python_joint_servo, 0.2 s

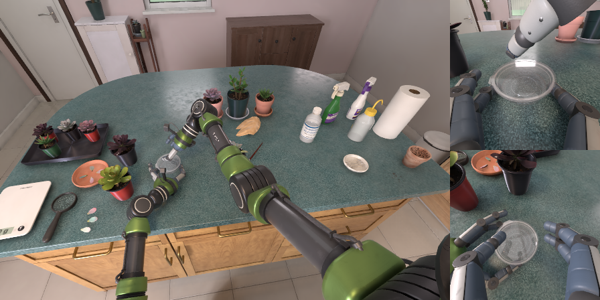R joints -17 54 45 -128 107 -154, 721 133 990, 28 63 -72, 95 -28 13, 62, tips 0 -40 146, 12 39 147, -12 39 146. L joints -1 2 98 60 -48 32, 688 139 920, 97 -2 -24, -5 -99 -11, 91, tips 0 46 146, 12 -77 145, -12 -48 149. Torso joints 593. Camera 114 -11 1600, 68 -10 -72, -15 -99 0
right.servo_j([-0.290, 0.942, 0.788, -2.241, 1.859, -2.681])
right.gripper.move(0.062)
right.move_thumb(0.000, -0.040, 0.146)
right.move_index(0.012, 0.039, 0.147)
right.move_middle(-0.012, 0.039, 0.146)
left.servo_j([-0.020, 0.027, 1.715, 1.047, -0.829, 0.564])
left.gripper.move(0.091)
left.move_thumb(0.000, 0.046, 0.146)
left.move_index(0.012, -0.077, 0.145)
left.move_middle(-0.012, -0.048, 0.149)
torso.move(0.593)

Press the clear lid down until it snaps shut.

right.servo_j([-0.254, 0.894, 1.037, -2.192, 1.889, -2.445])
right.move_thumb(0.000, -0.041, 0.146)
left.servo_j([-0.038, 0.062, 1.675, 1.040, -0.812, 0.570])
left.gripper.move(0.077)
left.move_thumb(0.000, 0.044, 0.145)
left.move_middle(-0.012, -0.043, 0.149)
